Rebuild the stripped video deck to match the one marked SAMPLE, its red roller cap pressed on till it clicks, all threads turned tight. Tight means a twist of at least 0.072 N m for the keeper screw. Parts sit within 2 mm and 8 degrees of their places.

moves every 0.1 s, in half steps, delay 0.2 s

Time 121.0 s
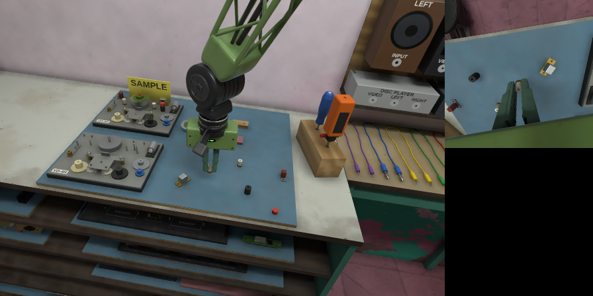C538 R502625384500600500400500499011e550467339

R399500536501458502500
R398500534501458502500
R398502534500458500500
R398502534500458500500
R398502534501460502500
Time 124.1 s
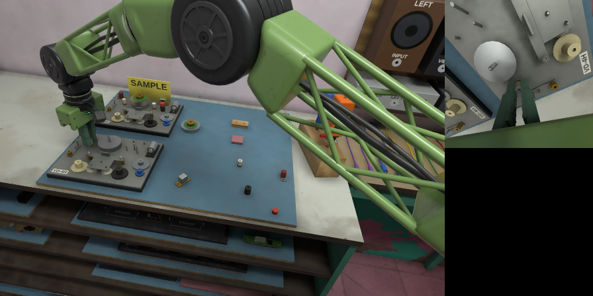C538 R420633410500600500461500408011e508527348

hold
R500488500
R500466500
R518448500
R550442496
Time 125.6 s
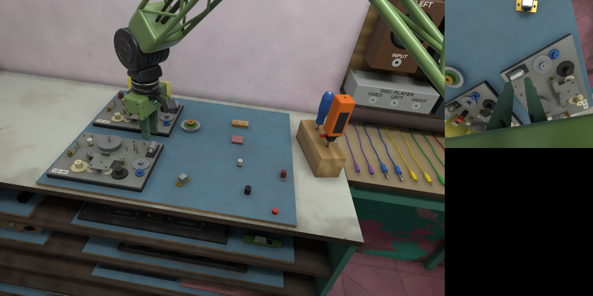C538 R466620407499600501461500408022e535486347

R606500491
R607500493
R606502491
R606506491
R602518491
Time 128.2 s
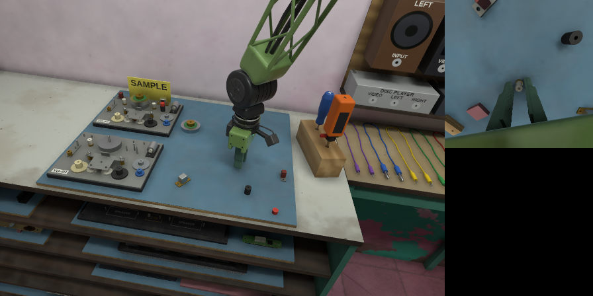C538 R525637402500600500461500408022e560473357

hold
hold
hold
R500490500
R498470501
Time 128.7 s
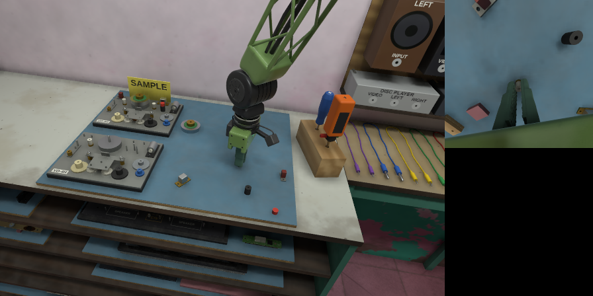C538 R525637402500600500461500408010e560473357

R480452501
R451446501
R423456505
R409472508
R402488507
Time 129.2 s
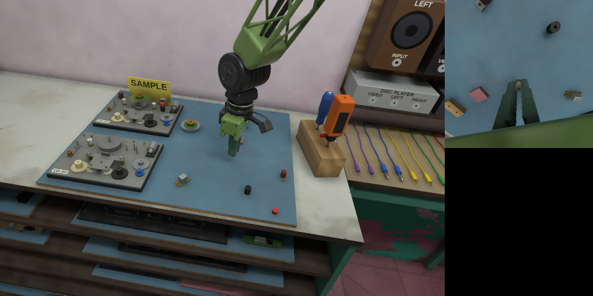C538 R517626403500600500461500408010e561469352

R399494506
R399498506
R397502507
R397500507
R399500506
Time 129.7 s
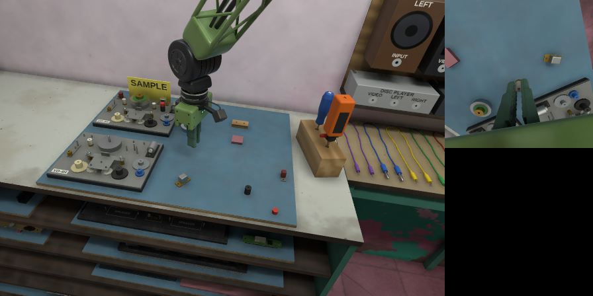C538 R490623404501600500461500408010e548475348

R399500506
R397502507
R400504508
R404504506
R423510505
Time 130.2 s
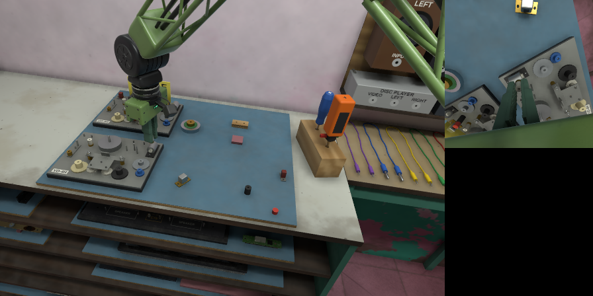C538 R461623406501600500461500408010e533488347

R452520503
R477520503
hold
R500502500
hold
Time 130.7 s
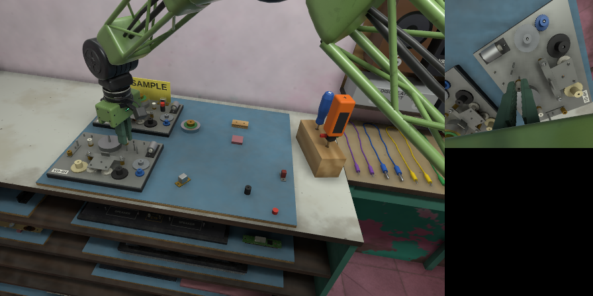C538 R446627407500600500461500408010e523501347

hold
R500504500
R499508498
R499510498
R500510500
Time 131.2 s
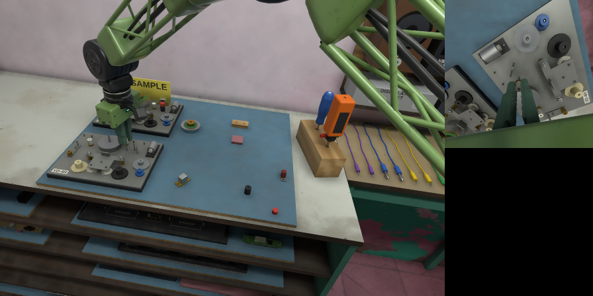C538 R446628407500600500461500408010e522501347

R500514500
R500518500
R500518500
R500514500
R500508500
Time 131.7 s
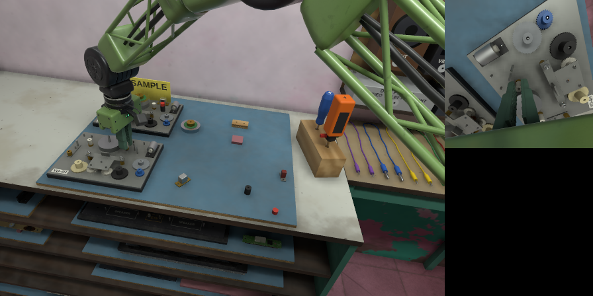C538 R446632407500600500461500408010e522503348

hold
hold
R500502500500500500512
hold
hold
hold
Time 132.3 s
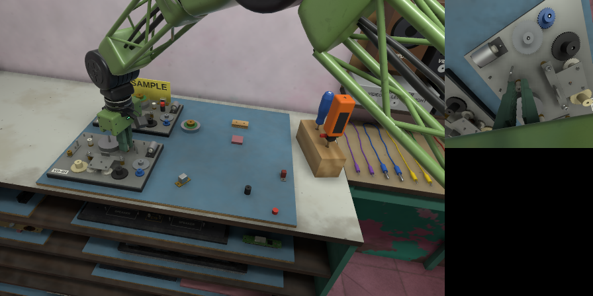C538 R446633407500600500461500408011e521504348

R500488500
R500468500
R512446498500502500500
R534434496500510500500
R560438493500520500500
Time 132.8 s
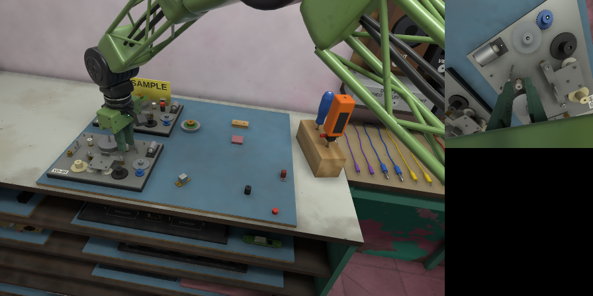C538 R446630407500600500461500408023e522502347

R585460489500526500500
R599484486499530498500
R603494486497532499500
R603498486498534501500
R603498486500534500500
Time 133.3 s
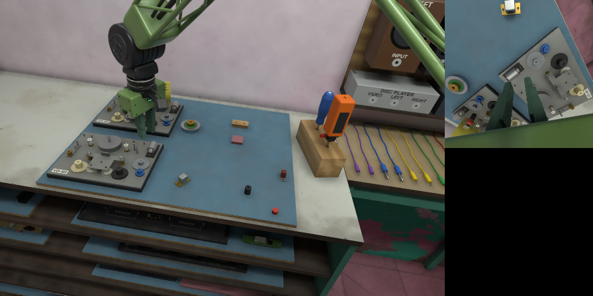C538 R462618405500600500446500416023e535484345

R603498486499532498500
R603500486499532498500
R604500487499532498500
R602500487499532498500
R602500487499534498500
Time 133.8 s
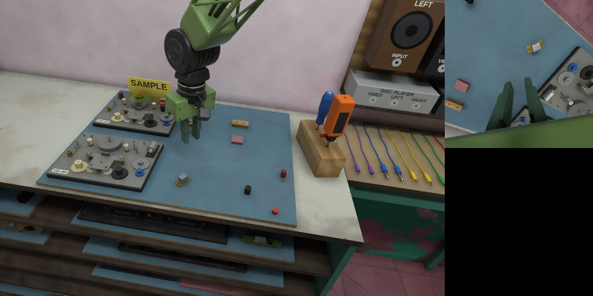C538 R491617401499600500422499437023e551470344

R603498486500532500500
R603502486500532500500
R603504486499534498500
R602510487499532498500
R602514487499532498500
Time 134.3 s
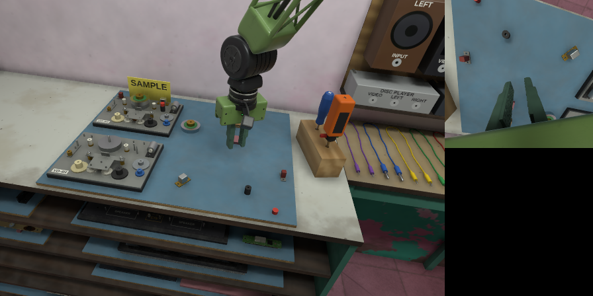C538 R522617397499600500405499468023e566460345

R595528488499530498500
R585544489500526500500
R563552491500520500500
R536546495499512498500
R512532498
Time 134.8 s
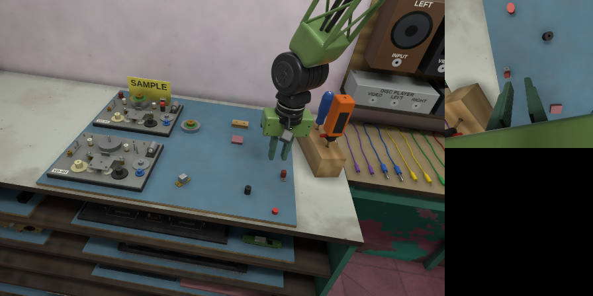C538 R549624394499600500400499497023e578457350

R503514501
hold
hold
R500506500
R500514500500498500500
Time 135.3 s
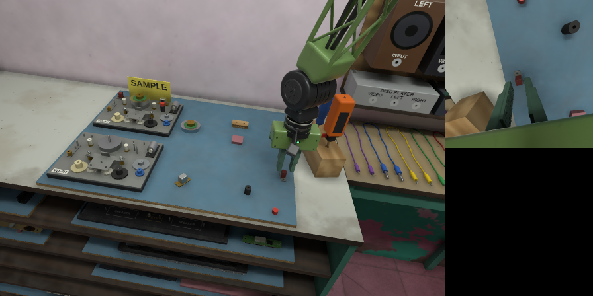C538 R554631393500600500400500502023e578461355

R500518500
R500518500
R500516500
R500514500
R500508500
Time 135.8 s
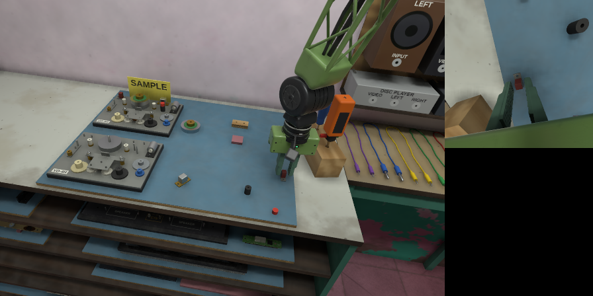C538 R554635393500600500400500501023e576464357

hold
hold
R500500500500500500478
hold
hold
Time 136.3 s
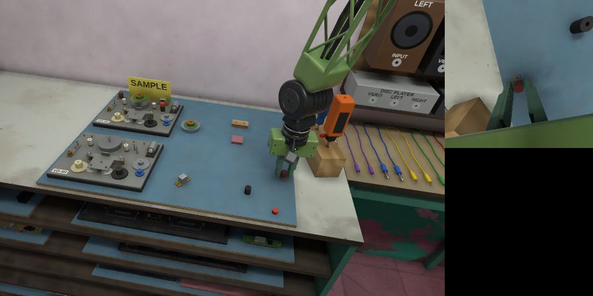C538 R554637393500600500400500501022e576465358

hold
hold
hold
R500496500
R498478501
R491458500500498500500
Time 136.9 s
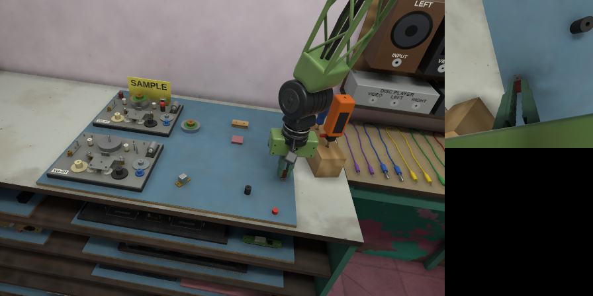C538 R554637393500600500400500501011e576465358

R464446505500488500500
R432446513500480500500
R412462517500474500500
R402478520500470500500
R396490521500470500500
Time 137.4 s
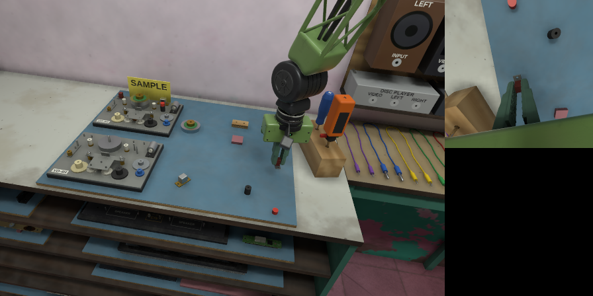C538 R546626395500600500400500493011e575459351

R395496520501470502500
R395500520501468502500
R395502520501468502500
R396502521500470500500
R396500521500470500500
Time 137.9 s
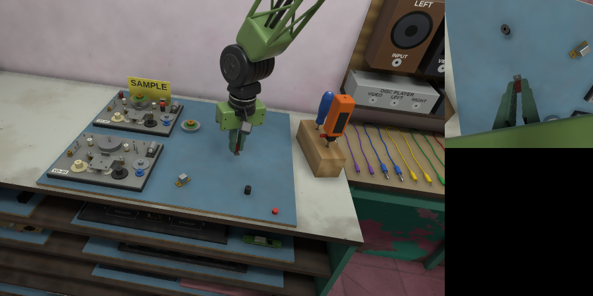C538 R517622400500600500407500464011e561465348

R396500521501468502500
R396500521501468502500
R396500521501470502500
R395502520501470502500
R395502520501468502500
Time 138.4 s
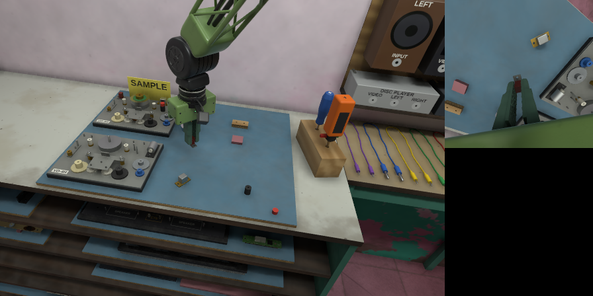C538 R488622406500600500422500437011e546477348

R396500521500468500500
R396502521500470500500
R396502521501470502500
R396500521501470502500
R396500521501468502500
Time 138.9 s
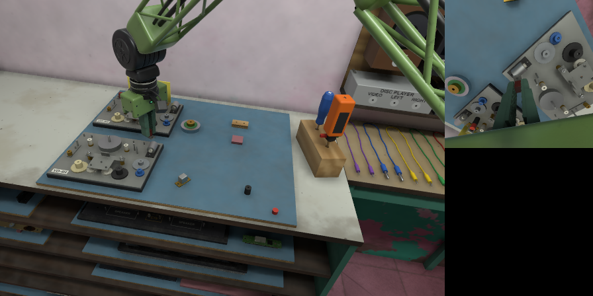C538 R459622411501600500444500417011e530493349

R396502521501468502500
R398504521501470502500
R406510519501472502500
R416516517500476500500
R437526513500482500500
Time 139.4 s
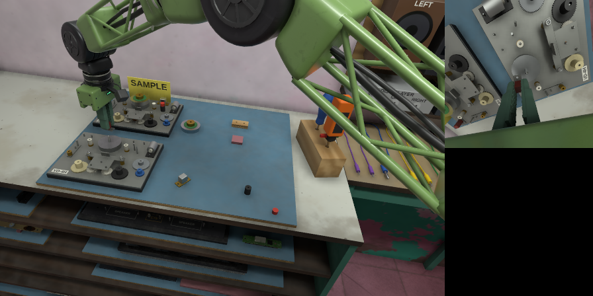C538 R430622417500600500472500404011e515517351

R464536508501490502500
R484526504501496502500
R495512503
hold
hold
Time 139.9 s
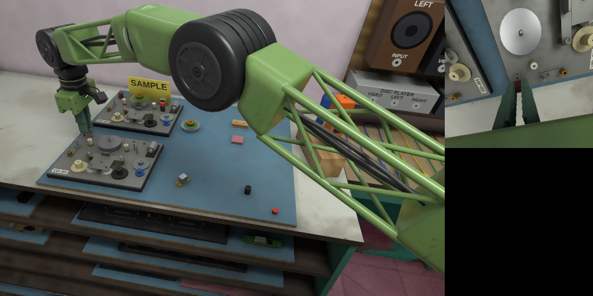C538 R415629420500600500486500401011e506540353

hold
R502502499
R504502498
R502504499
R501504502
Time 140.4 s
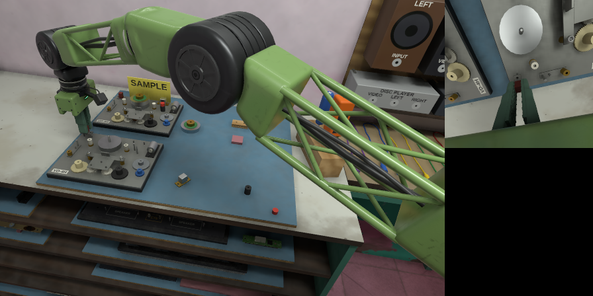C538 R415629420500600500486500401011e506541353

R501508502
R500508500
R500510500
R500512500
hold
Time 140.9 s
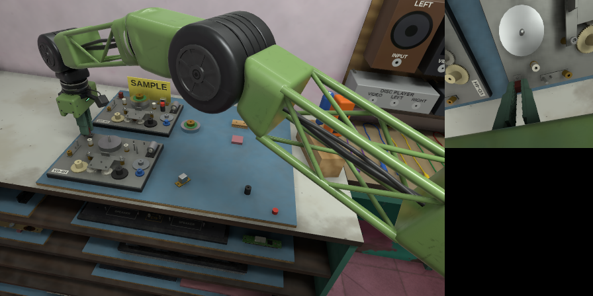C538 R415631420500600500486500401011e506541353

R502504499500498500500
hold
hold
R502500499499500498515
hold
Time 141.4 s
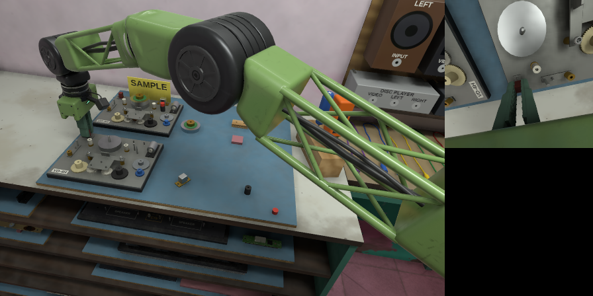C538 R415633420499600500487500401011e506541353

R500500500500500500500
hold
R500496500
R500480500
R504460498500504500500
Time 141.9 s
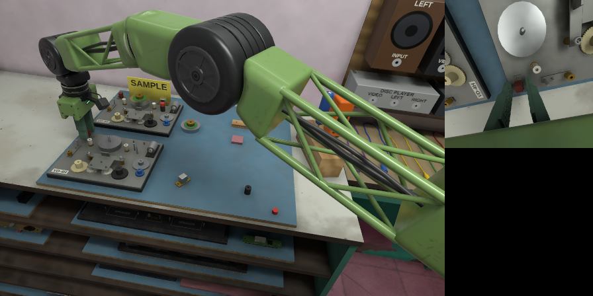C538 R415633420500600500487500401026e506541353

R523446488500520500500
R547444477500540500500
R564458468500556500500
R574482460500564500500
R579494458500568500500
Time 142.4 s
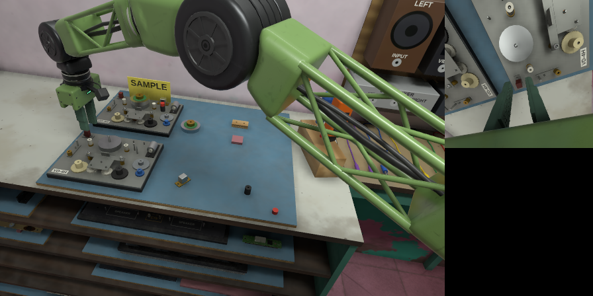C538 R421622417500600500471500404026e510526351

R584494458499572498500
R584498458497574499500
R581500457498572501500
R583498456499572498500
R583498456499572498500
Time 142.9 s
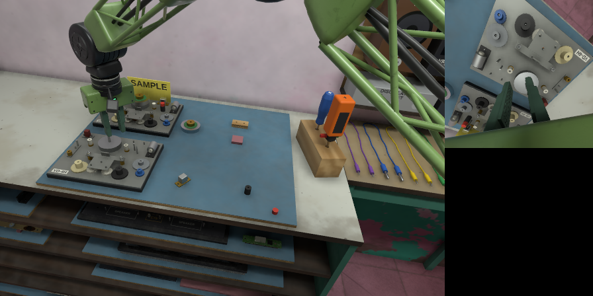C538 R443620406499600500418500443026e523498345

R582500458499572498500
R584500458499574498500
R584508458499574498500
R584510458500572500500
R578524459500568500500
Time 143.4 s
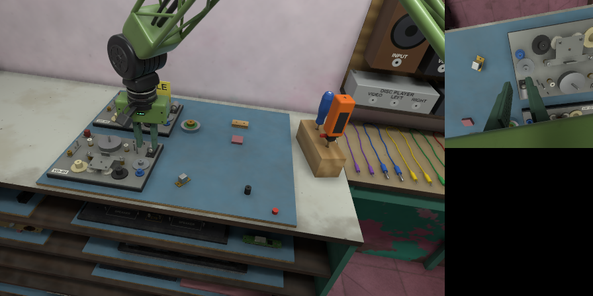C538 R466620394500600500401500511026e534480339

R572538461497564499500
R549544474497546499500
R526540489500522500500
R509526495500508500500
R502510499
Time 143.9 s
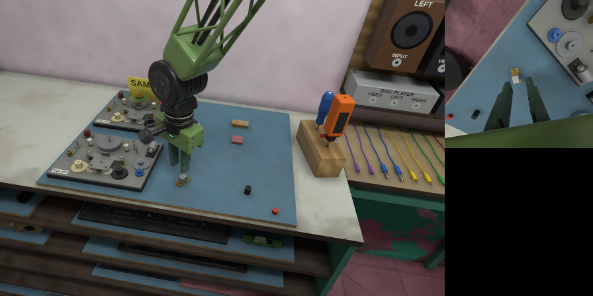C538 R486628384499600500424500565026e541473338

hold
R500500500
hold
R501504502
R501512502
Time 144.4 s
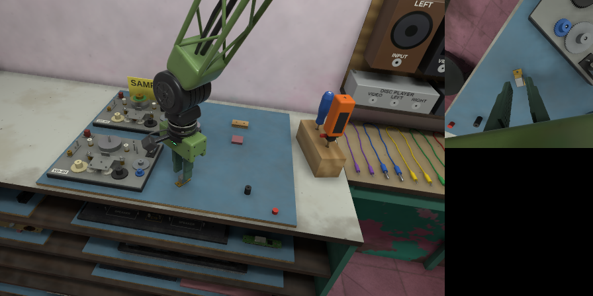C538 R487631383499600500427500568026e540475339

R501520502
R501522502
R498520501
R500514500
R500508500
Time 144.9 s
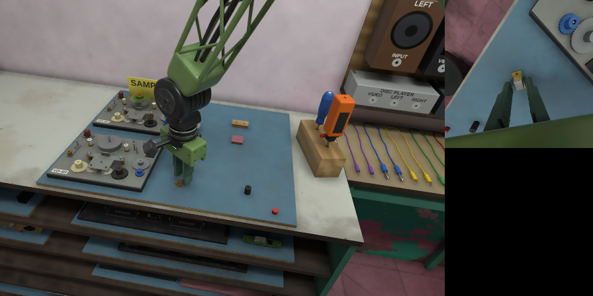C538 R487635384500600500427500568026e539477340

hold
hold
hold
R500500500499500498474
hold
hold
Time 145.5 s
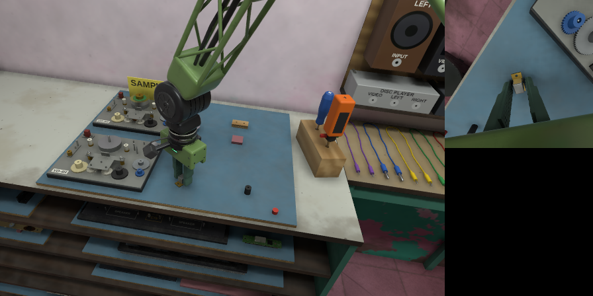C538 R487637384500600500427500568026e538478341

hold
hold
hold
R500492500
R500474500
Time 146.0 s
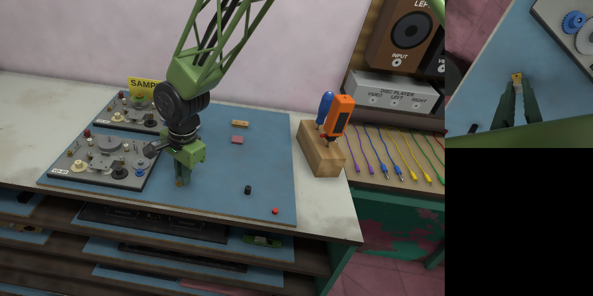C538 R487637384500600500427500568015e538478341

R494458506500488500500
R480448518500464500500
R469452530500446500500
R464466535500436500500
R462480536500432500500
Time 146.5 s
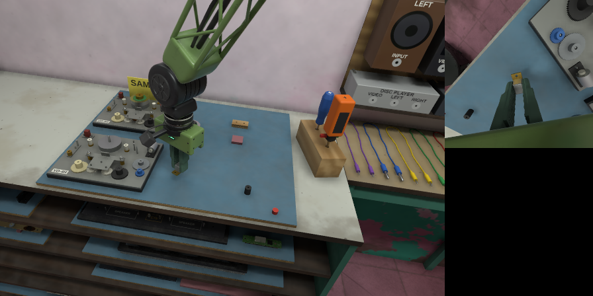C538 R484627386500600500415500553015e540475339

R462490534500430500500
R462492536501430502500
R461496537501432502500
R462498536500432500500
R462500534500430500500
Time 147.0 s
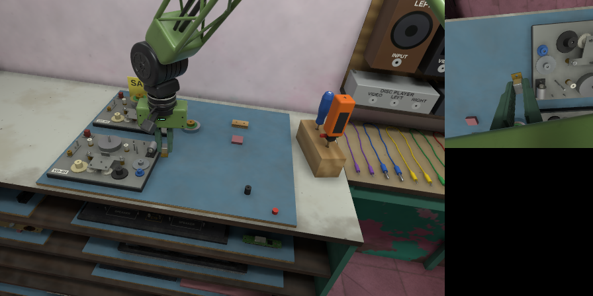C538 R474622396500600500401500490015e538478342

R461500537501430502500
R461500537501430502500
R462504536502430499500
R462504536502432499500
R462506534500432500500
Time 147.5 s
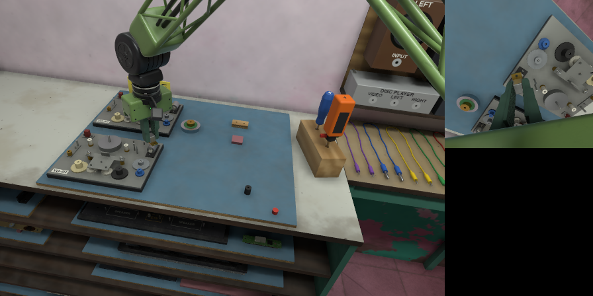C538 R463622406500600500429500429015e533487346

R463514533501434502500
R468522529501442502500
R479528520500462500500
R490528510500482500500
R497514504
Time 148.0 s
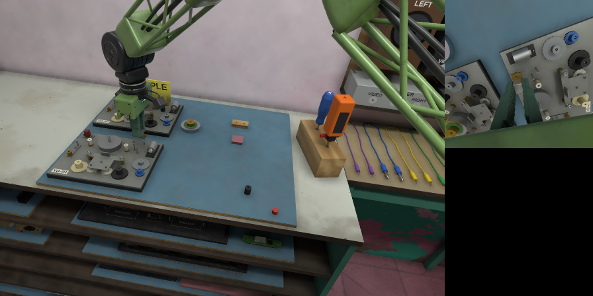C538 R453626415500600500481500402015e528499351

R500502500
R500502500500500500500
hold
hold
R499504498
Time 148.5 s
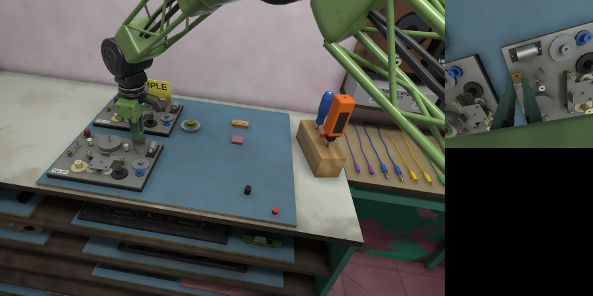C538 R452629416500600500486500401015e526502353

R499508498
R499508498
R500504500
R500506500
R500510500
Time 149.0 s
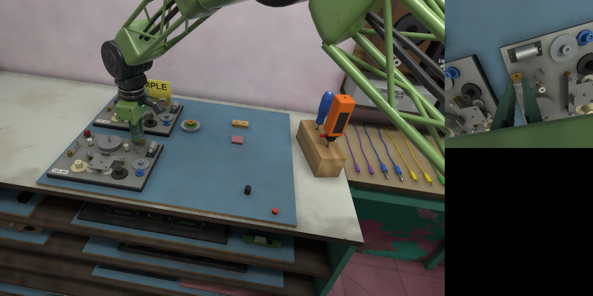C538 R452631415500600500486500401015e526503353

R500512500
R500510500
hold
hold
R500500500500500500517
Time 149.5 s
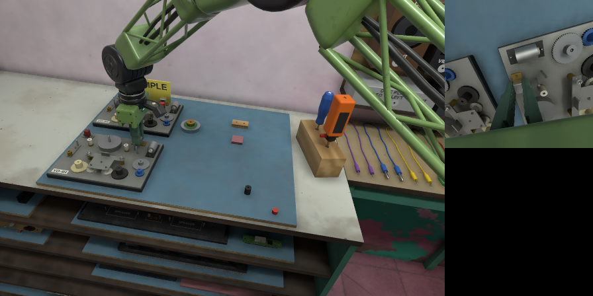C538 R452633415500600500486500401015e525505353

hold
hold
hold
R500494500
R500476500
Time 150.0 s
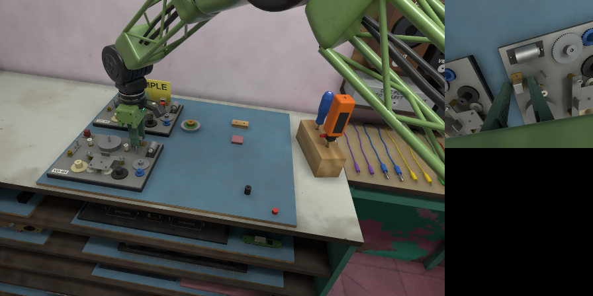C538 R452633415500600500486500401032e525505353

R506454503
R518434513
R533434528
R554454546
R570478560
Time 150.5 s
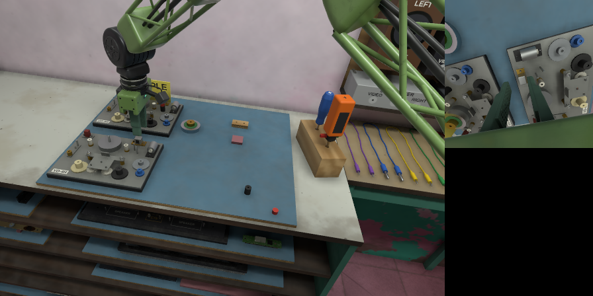C538 R455622418500600500486500401032e528499352

R577490563
R577498563
R574512562
R570528558
R560546549
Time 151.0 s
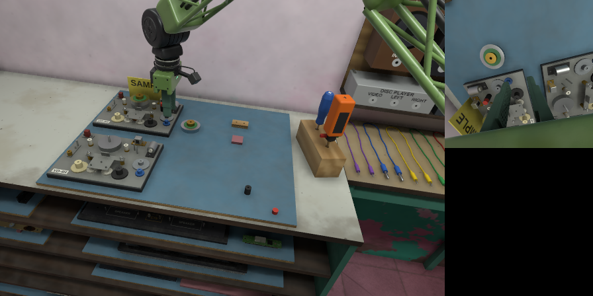C538 R473617432500600500486500401032e541494360

R545556537
R524550519
R508536507
hold
R501504502
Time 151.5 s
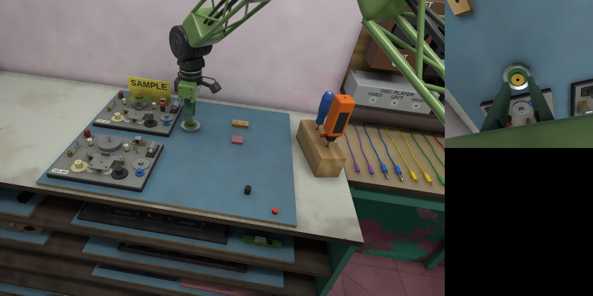C538 R487628444500600500486500401032e547499370

R500498500
hold
R500502500500500500504
R500510500
R501518502
R501518502
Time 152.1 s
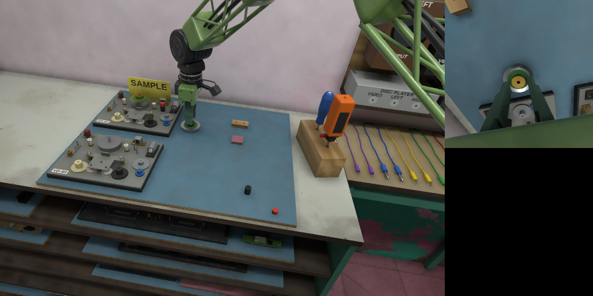C538 R487631444500600500486500401034e546501371

R502514499
hold
hold
R500500500500500500464
hold
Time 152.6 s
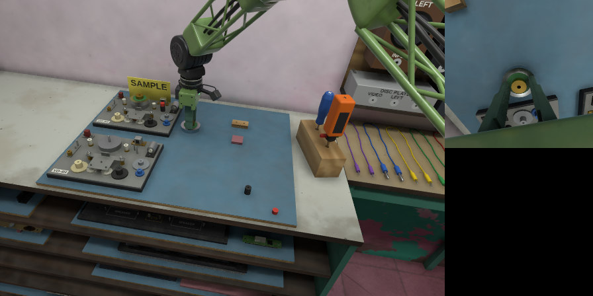C538 R487635444500600500486500401036e546503372

hold
hold
hold
hold
hold
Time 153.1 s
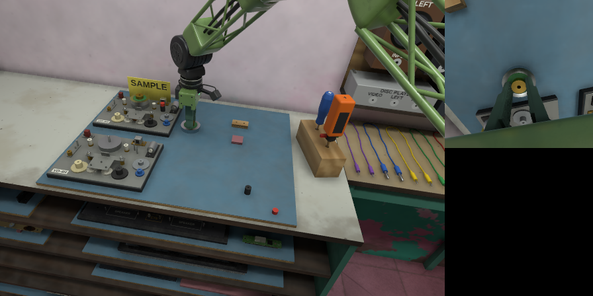C538 R487635444500600500486500401025e546503372

R500484500
R497464499
R483444489
R463432477
R443440465
R426458455
